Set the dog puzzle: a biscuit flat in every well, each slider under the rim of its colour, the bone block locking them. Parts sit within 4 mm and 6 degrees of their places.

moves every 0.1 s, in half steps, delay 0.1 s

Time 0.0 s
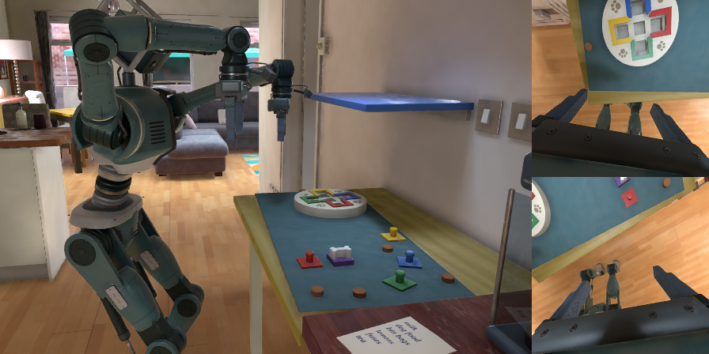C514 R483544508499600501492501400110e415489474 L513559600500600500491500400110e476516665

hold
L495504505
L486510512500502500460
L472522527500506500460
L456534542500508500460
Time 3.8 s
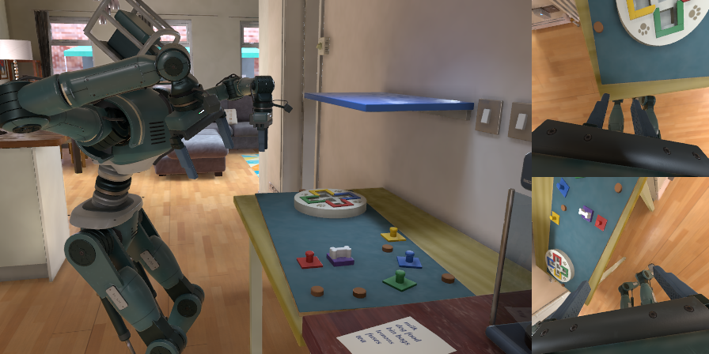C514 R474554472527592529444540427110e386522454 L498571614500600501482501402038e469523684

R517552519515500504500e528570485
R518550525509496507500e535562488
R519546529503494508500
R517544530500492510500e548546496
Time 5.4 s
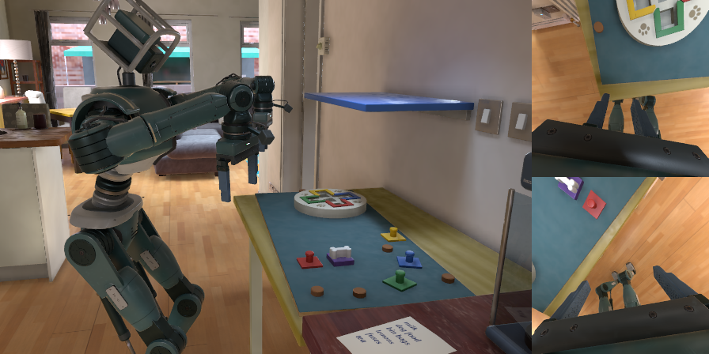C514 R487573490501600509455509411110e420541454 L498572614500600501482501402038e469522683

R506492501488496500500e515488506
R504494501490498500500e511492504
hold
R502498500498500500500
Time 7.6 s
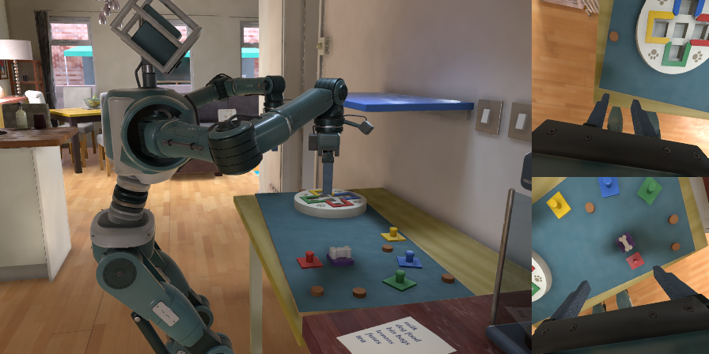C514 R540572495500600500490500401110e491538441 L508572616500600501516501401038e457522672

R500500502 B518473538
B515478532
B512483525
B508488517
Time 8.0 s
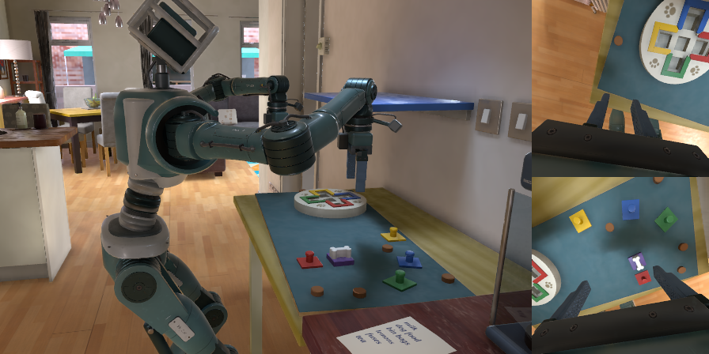C514 R556572501500600500501500400110e514538442 L511572617500600501527501404038e454522667

B504493509
hold
hold
hold
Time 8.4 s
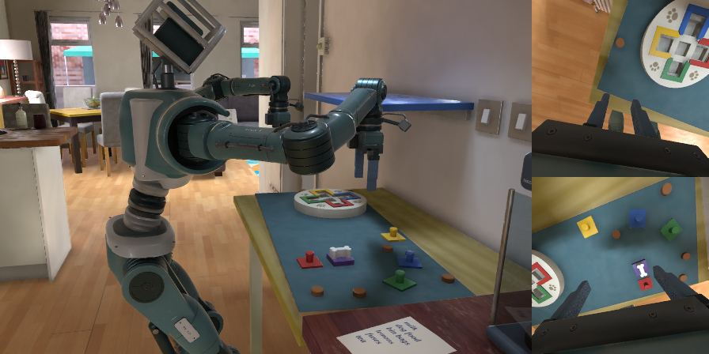C514 R561572503500600500504500400110e521538442 L512572618500600501530501405038e453522665

hold
hold
R500504500 L500504500
R500516500e500516500 L500516500e500516500
R500534500e500534500 L500534500e500534500
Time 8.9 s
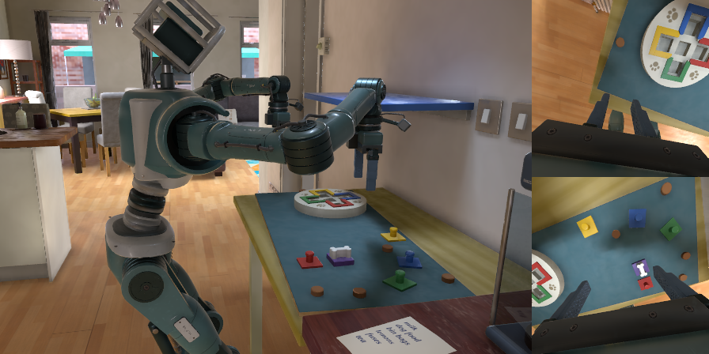C514 R560572503500600500504500400110e520538442 L511572618500600501530501405038e453522665

R500550500e500546500 L500550500e500548500
R500554500e498550499 L500556500e500550500
R500552500e498550499 L500554500e500550500
R500548500e500548500 L500548500e500548500
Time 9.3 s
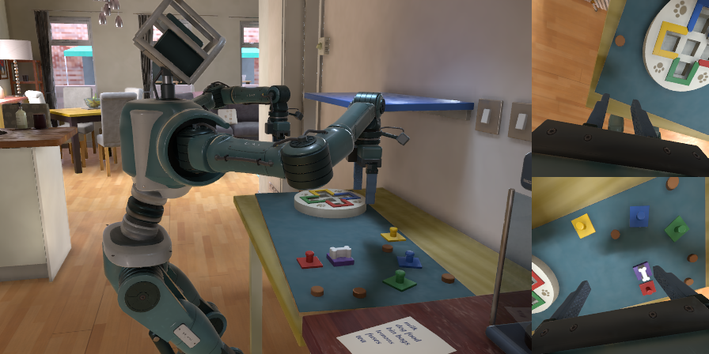C514 R561581503500600500504500400110e520547442 L511581618500600501530501405038e453531665

R500540500e502544501 L500538500e500544500
R500524500e501532503 L500524500e500532500
L500508500
hold
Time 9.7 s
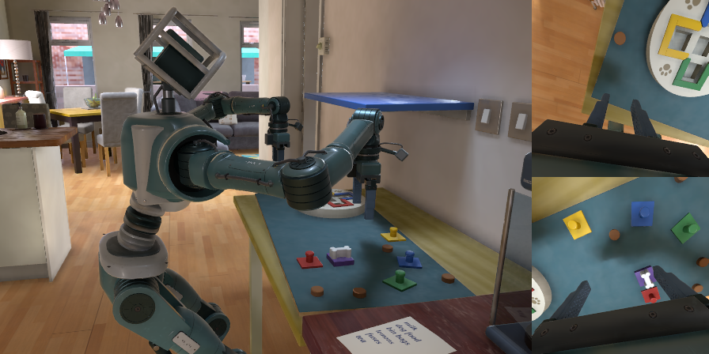C514 R561590503500600500504500400110e520556442 L511589618500600501530501405038e453540665

hold
hold
hold
E491501
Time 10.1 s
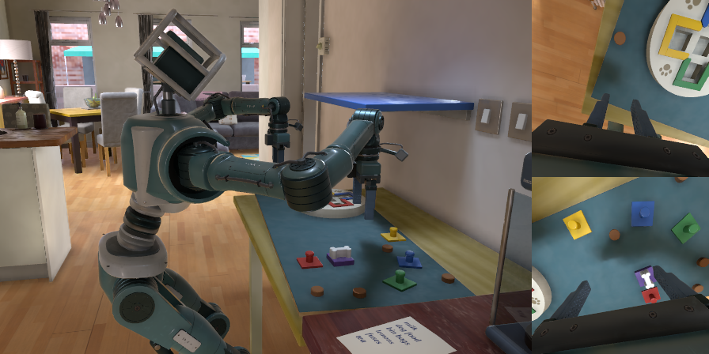C514 R561589503500600500504500400110e520556442 L512589618500600501530501405038e453540665

E468503
E440506
E422508
E425508
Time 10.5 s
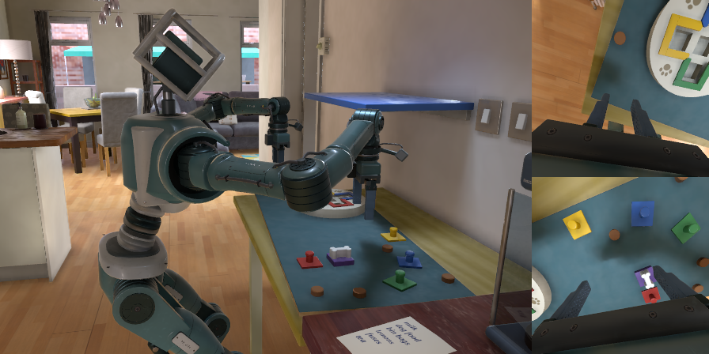C514 R561589503500600500504500400110e520556442 L511589618500600501530501405038e453540665

E449505
hold
hold
hold
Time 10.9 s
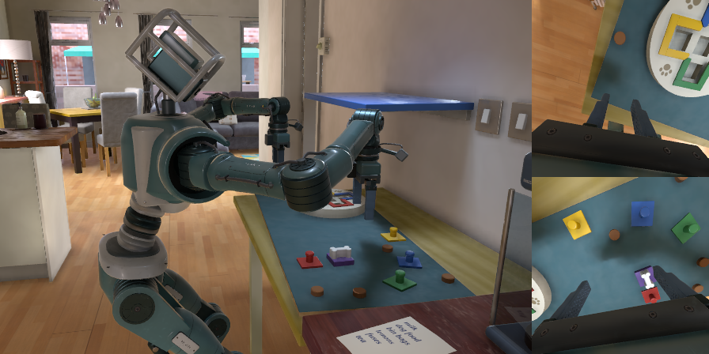C514 R561589503500600500504500400110e520556442 L511589618500600501530501405038e453540665

hold
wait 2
R497502486500502500460 L512508508
R493506470500504500460 L527516519
R488512444500512500460 L549530532
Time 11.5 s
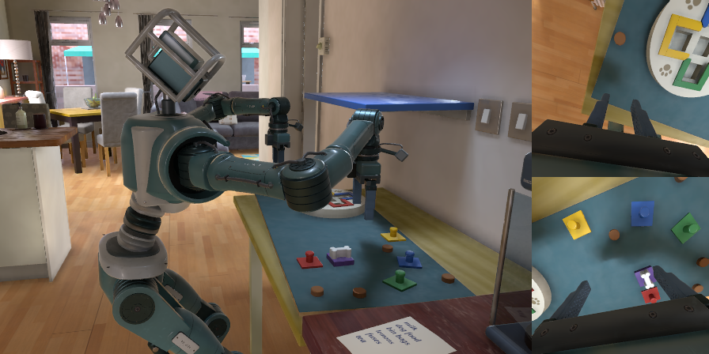C514 R560590502500600500504500400109e520556442 L512590618500600501530501405038e453540665

R483514425500518500460 L568538541500498500500
R480518409500524500460 L578542547
R478520403500528500460 L576536547
R478520399500530502465 L560526538
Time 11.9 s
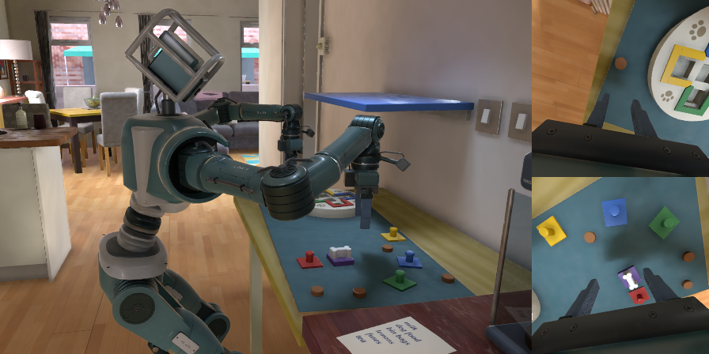C514 R557592488500600500492500400073e510557432 L525597626500600500531500405038e459545663

R478518399500528502500 L539518524
R478520399500528500500 L522510511
R478520401498528500500 L512506506
R480522407498526500500e435502475 L504502502500500498500
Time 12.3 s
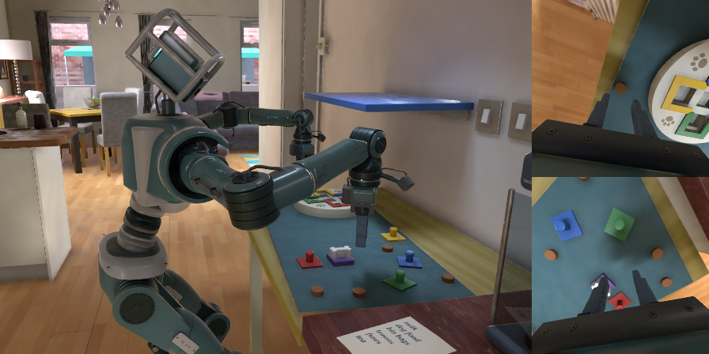C514 R553596467500600501472501404038e493558423 L534601632500600500531500405038e464547660

R483522421500520500500e445506482 Le498494500
R488518442500514500500 L500500502
R493512464
R497508482
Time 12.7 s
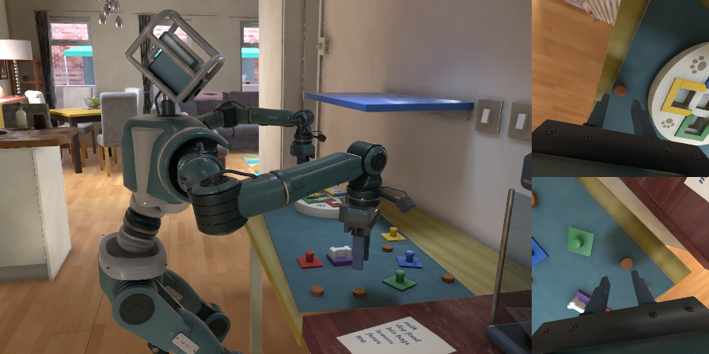C514 R549601450500600500457500410038e482558419 L535601632500600500531500405038e464547660

R498506492
R498502496
hold
R500500500
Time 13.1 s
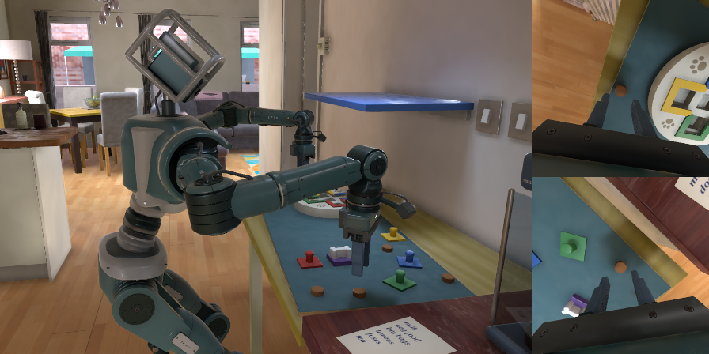C514 R549602448500600500457500410038e480558418 L535601632500600500531500405038e464547660

R500500500500502500500
hold
hold
R500514500
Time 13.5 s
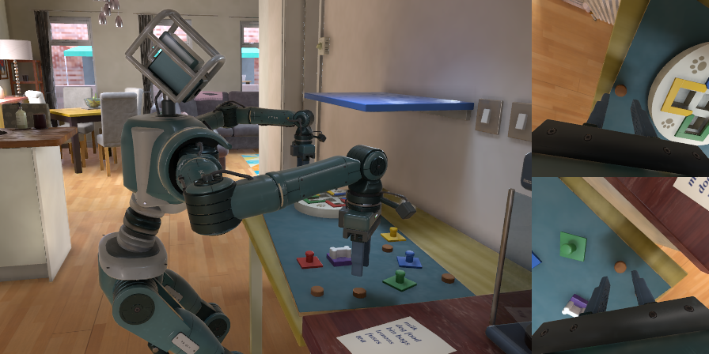C514 R549602448500600500456500410038e480558418 L535601632500600500531500405038e464547660

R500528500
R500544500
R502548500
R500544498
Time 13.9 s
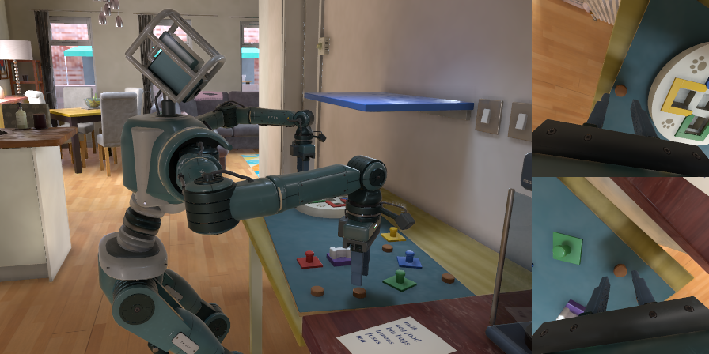C514 R549608448500600500456500410038e479558418 L535601632500600500531500405038e464547660

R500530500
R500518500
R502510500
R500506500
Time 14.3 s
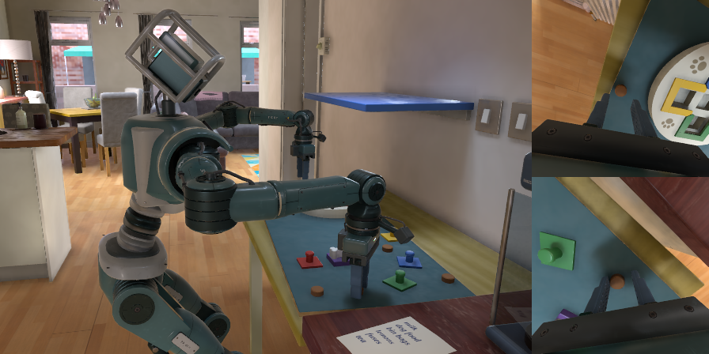C514 R549614448500600500456500410038e479558418 L535601632500600500531500405038e464547660

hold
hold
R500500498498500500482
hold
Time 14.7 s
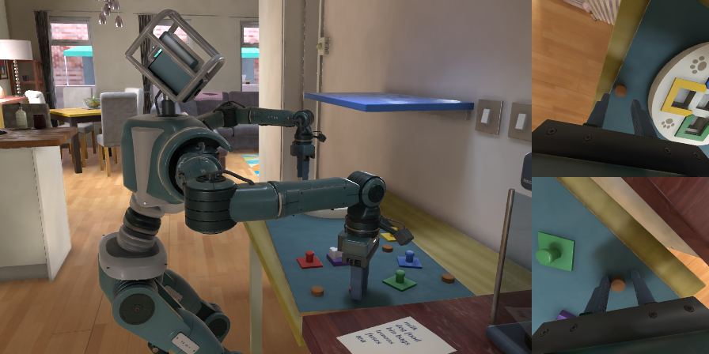C514 R549615448500600500456500410038e479558418 L535601632500600500531500405038e464547660

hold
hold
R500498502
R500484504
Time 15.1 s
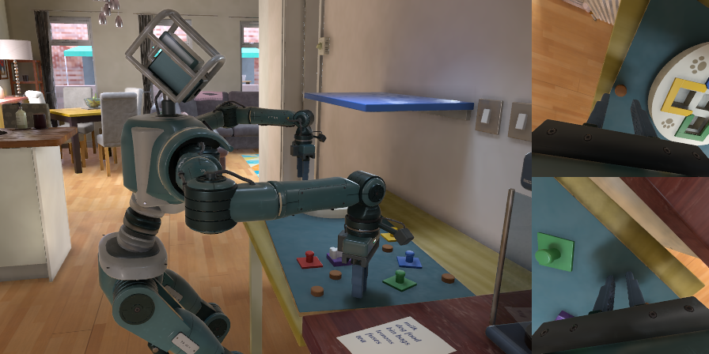C514 R549615447500600500456500410020e479558418 L535601632500600500531500405038e464547660

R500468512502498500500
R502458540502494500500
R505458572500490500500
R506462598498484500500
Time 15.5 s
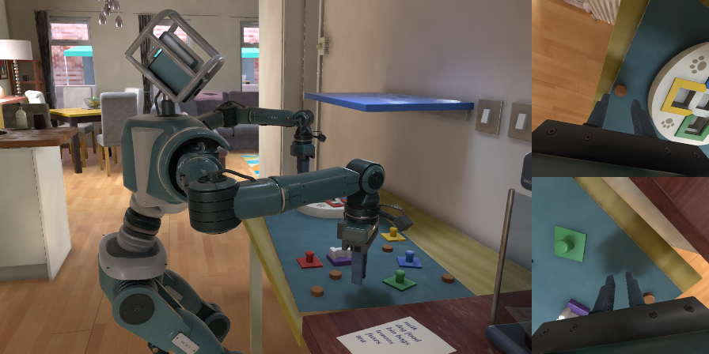C514 R549608453500600500459500409020e481558418 L535601632500600500531500405038e464547660

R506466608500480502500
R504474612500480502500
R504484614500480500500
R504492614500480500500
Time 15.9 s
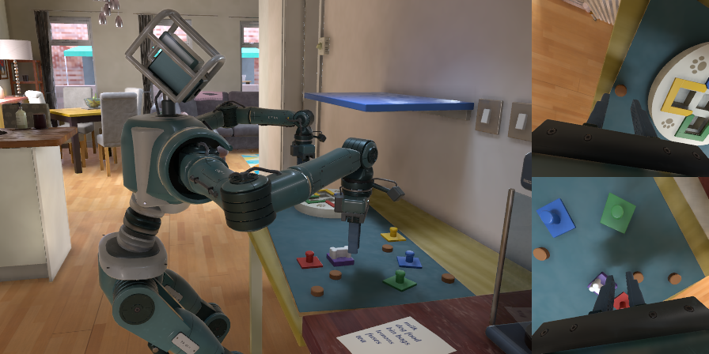C514 R550602475499600499471499404020e494558423 L535601632500600500531500405038e464547660

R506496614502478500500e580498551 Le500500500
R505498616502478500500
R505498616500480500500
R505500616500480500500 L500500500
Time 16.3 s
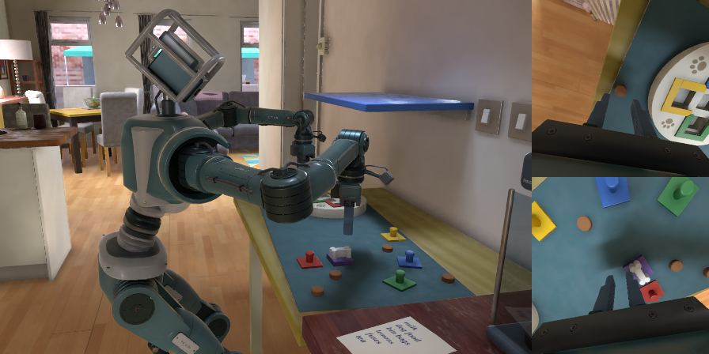C514 R551601499500600500486500401020e511558433 L535601632500600500531500405038e464547660

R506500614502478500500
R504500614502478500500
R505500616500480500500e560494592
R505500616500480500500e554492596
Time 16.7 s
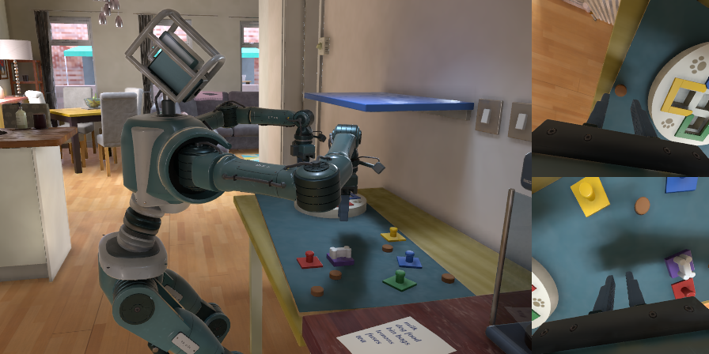C514 R552601523499600500501500400020e527559450 L535601632500600500531500405038e464547659

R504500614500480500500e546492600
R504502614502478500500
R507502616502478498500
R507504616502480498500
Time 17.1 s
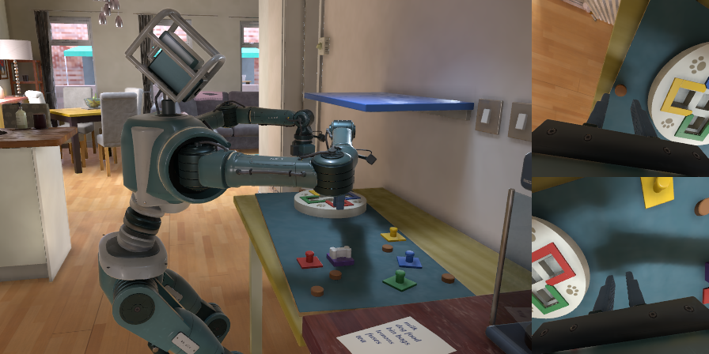C514 R552601547499600500516500401020e537557471 L535601632500600500531500405038e464547659

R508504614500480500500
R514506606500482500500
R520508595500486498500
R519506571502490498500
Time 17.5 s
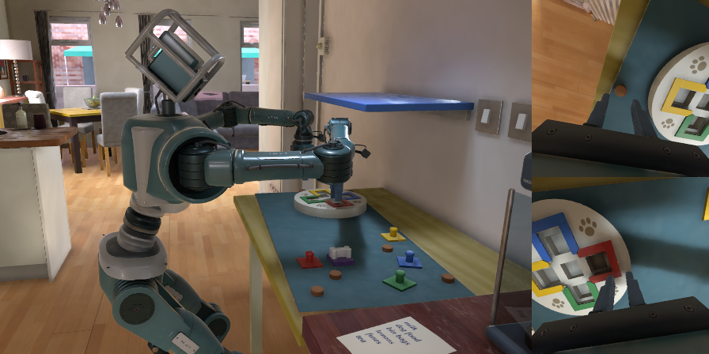C514 R555602570499600499529499404020e540557494 L535601632500600500531500405038e464547659

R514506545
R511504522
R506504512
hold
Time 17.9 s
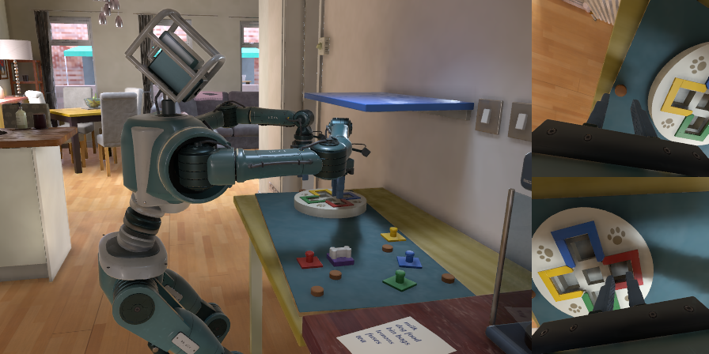C514 R557603579500600500532500405020e539557506 L535601632500600500531500405038e464547659

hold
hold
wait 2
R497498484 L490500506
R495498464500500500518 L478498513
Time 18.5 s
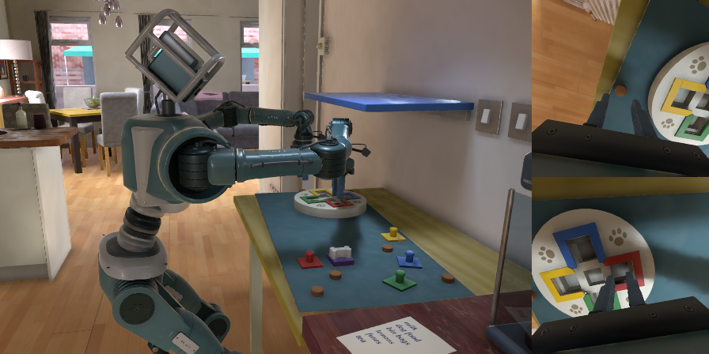C514 R557604579500600500532500405020e539557506 L535601632500600500531500405038e464547660

R489498434500502500500 L465496519
R485498413500506500500 L459496522
R482498395500508500500 L465498519
R482496389500508502500 L476498513
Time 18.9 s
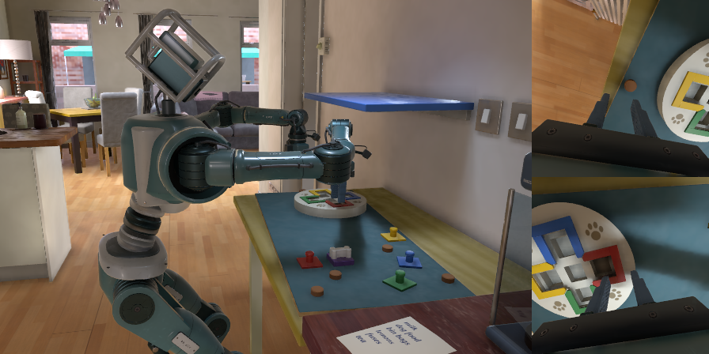C514 R555603567500600500531500405038e540558493 L528601636501600500531500405038e458547664

R482496387500508502500 L486498509
R481498385498508502500 L492498504
R481498385498508502500
R481496385500508502500
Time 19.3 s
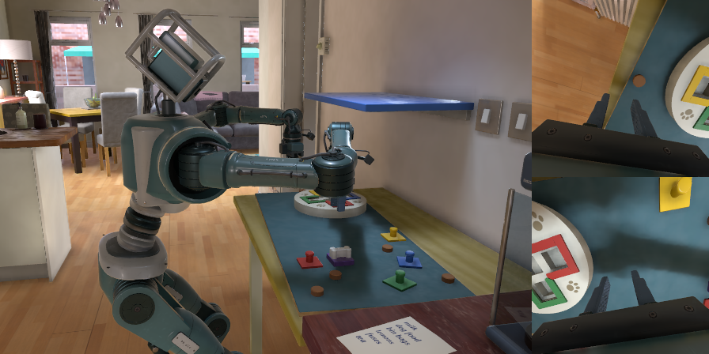C514 R552602544500600500525500403038e536559470 L525600638501600500531500405038e455547666

R482496387500508500500
R482496387498508500500
R482496387498508502500
R482498387500510502500
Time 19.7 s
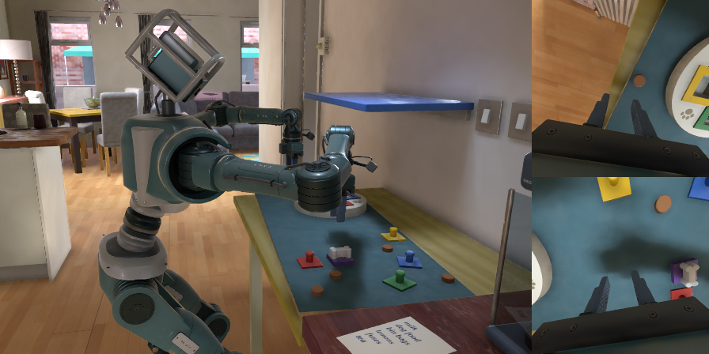C514 R548602520500600500519500402038e526559449 L525600638500600500531500405038e455547666

R481498385500510500500
R482496387498508500500
R482496387498508500500
R482498389500508502500
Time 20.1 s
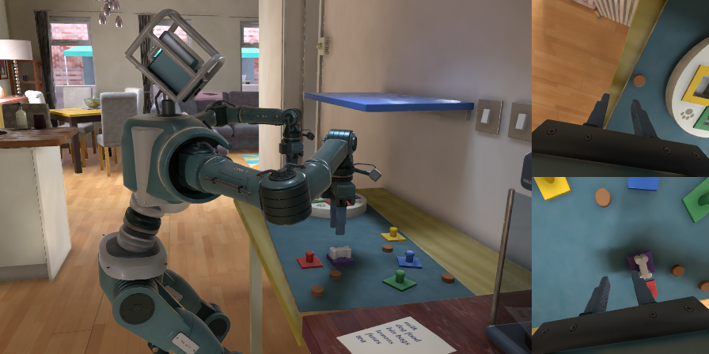C514 R544601496500600500513500401038e508559431 L525600638500600500531500405038e455547666

R482500391500508502500
R484502401498506500500e414500461
R487506426498504500500e439502476
R492508454e461504485
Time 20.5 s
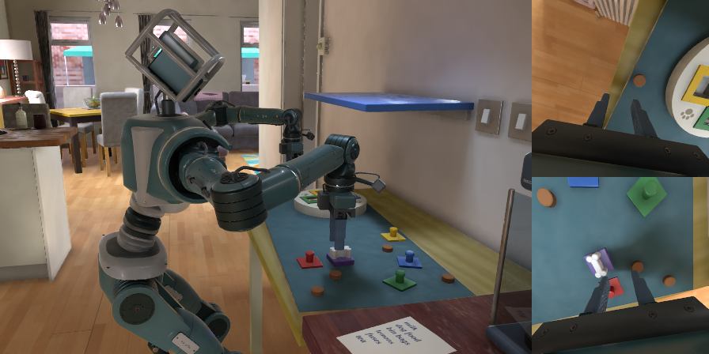C514 R541601476499600501508501400038e489558421 L525600638500600500531500405038e455547666

R497506476
R499504486
R500502494
hold
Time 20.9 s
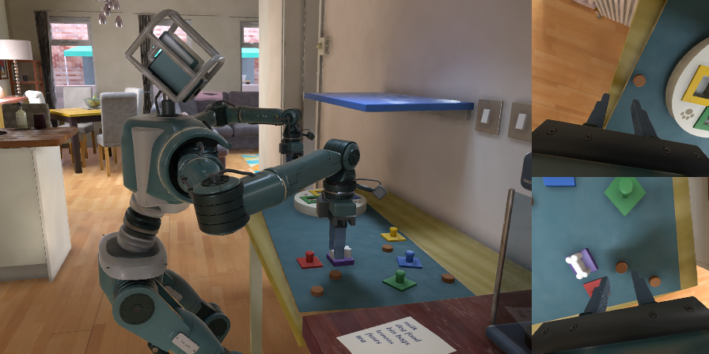C514 R540602467499600500507500400038e483558419 L525600638500600500531500405038e455547666

hold
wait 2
R500512500
R500526500
R498542500
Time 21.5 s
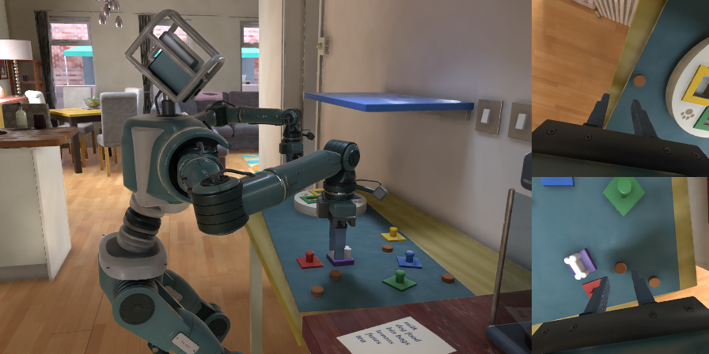C514 R540603467499600500507500400038e483558419 L525600638500600500531500405038e455547666

R498550500
R500544500
R500530500
R500518500
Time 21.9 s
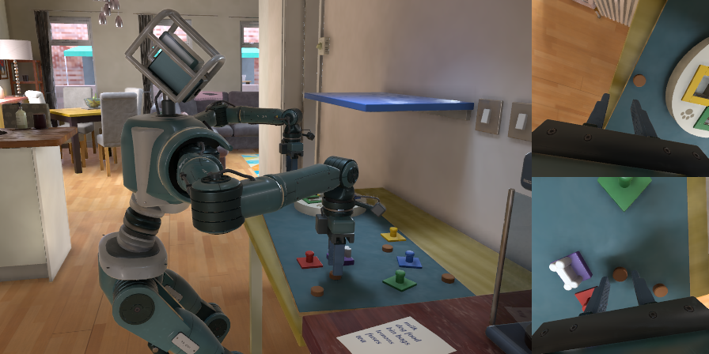C514 R539612467499600500507500400038e482558419 L525600638500600500531500405038e455547666

R500510500
hold
hold
R500500500500500500482
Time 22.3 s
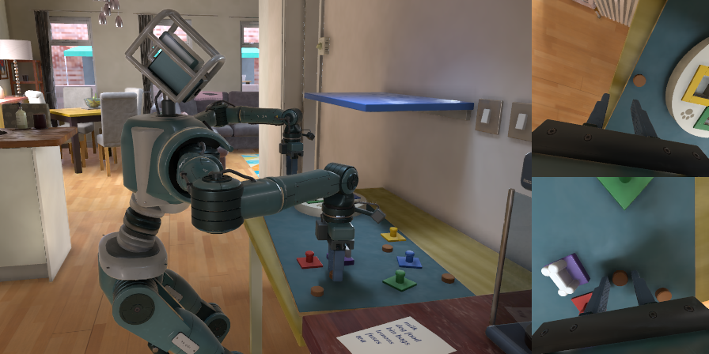C514 R539615467499600500507500400038e482558419 L525600638500600500531500405038e455547666

hold
hold
hold
R500498500
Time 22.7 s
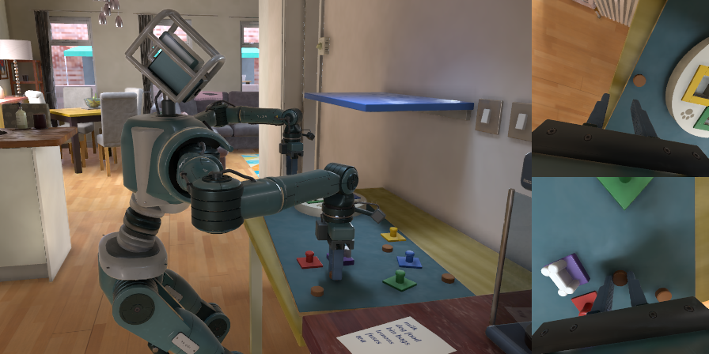C514 R539615467499600500507500400024e482558419 L525600638500600500531500405038e455547666

R500484502
R500466506500500498496
R497444522
R496430544
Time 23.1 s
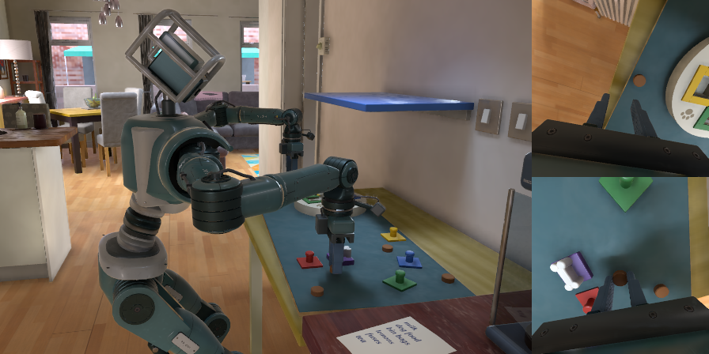C514 R539610468500600500507500400024e482558419 L525600638500600500531500405038e455547666

R503440572500500502500
R510460596
R512480610
R512492614
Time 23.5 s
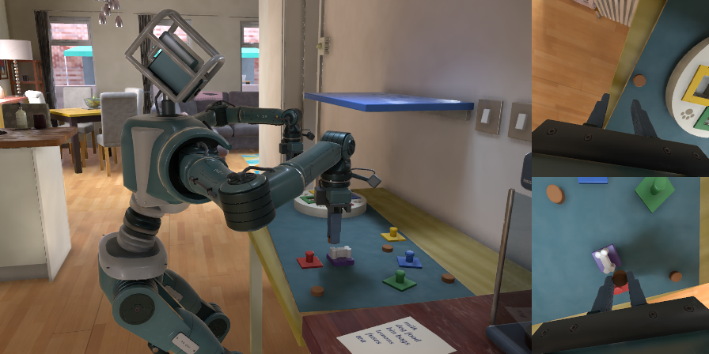C514 R540599484499600500507500400023e494558423 L525600638500600500531500405038e455547666

R512500614e594496562 Le500500500
R514504612
R516502611
R514504614
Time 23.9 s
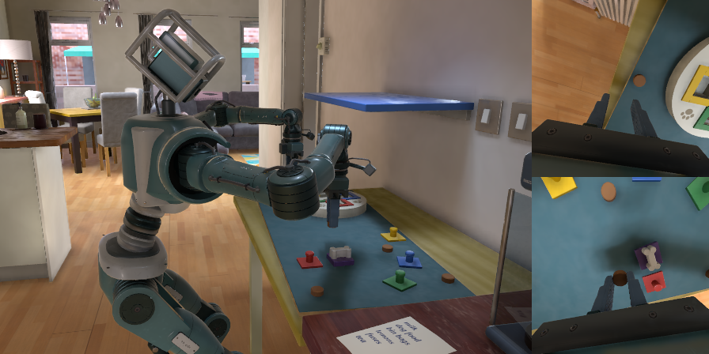C514 R543599507499600499507499400023e514558436 L525600638500600500531500405038e455547666

R514504614
R514504614
R514502614
R514502612
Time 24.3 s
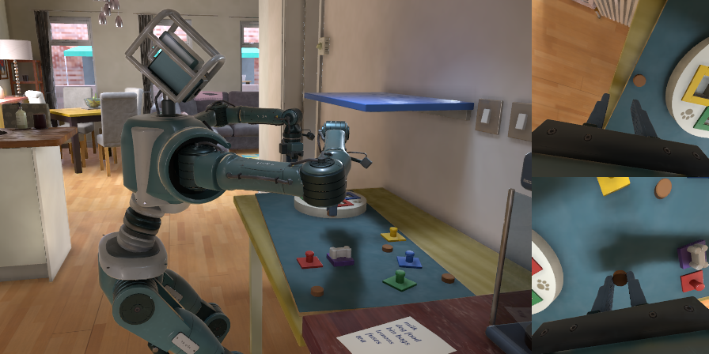C514 R546600531499600499507499400023e530558455 L525600638500600500531500405038e455547666

R514504612e538494605
R516504611e528490605
R514504614 Le498500500
R514504614
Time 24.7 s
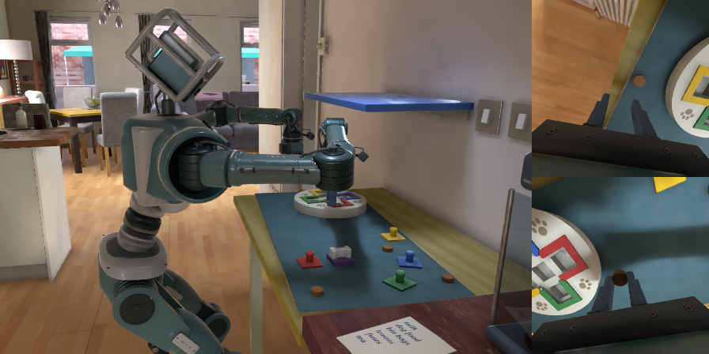C514 R549601554499600499507499400023e538557477 L525601638500600500531500405038e455547666

R514500614 L500496500500498500500
R516506609
R516508605
R514508596
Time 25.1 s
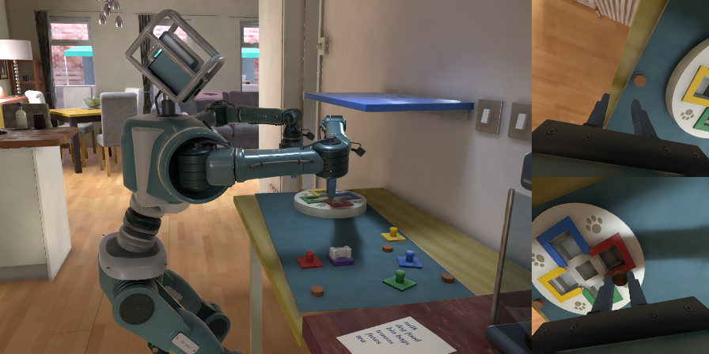C514 R551601577499600499507499400023e540555501 L525600638500600500532500405038e455546666

R511508570502500498500 L500500500
R508508544
R505506524
R502504512
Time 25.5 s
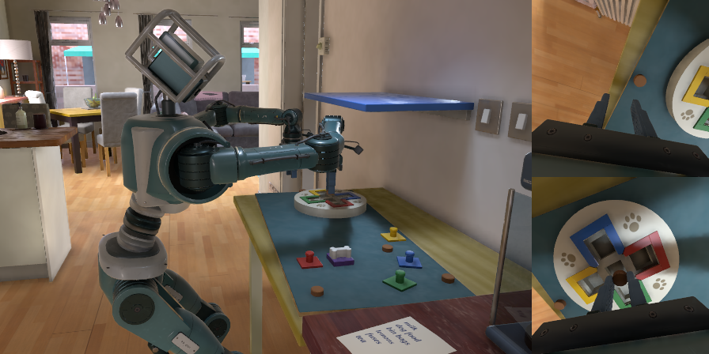C514 R553603590499600500507500400023e536555517 L525600638500600500532500405038e455547666

R502502506
hold
hold
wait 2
R500512500
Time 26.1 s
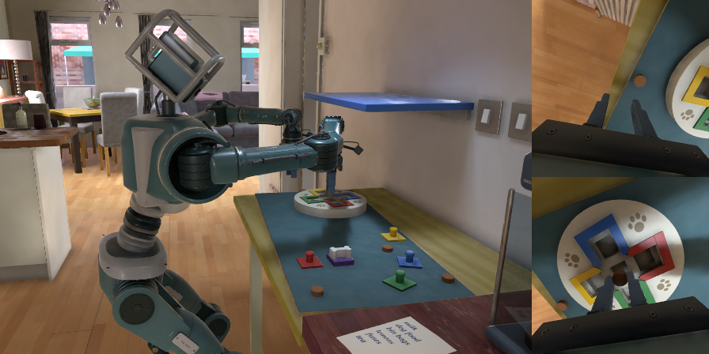C514 R553603592500600500507500400023e536556519 L525600638500600500532500405038e455547666

R498522500
R498528500
R500526500
R500520500
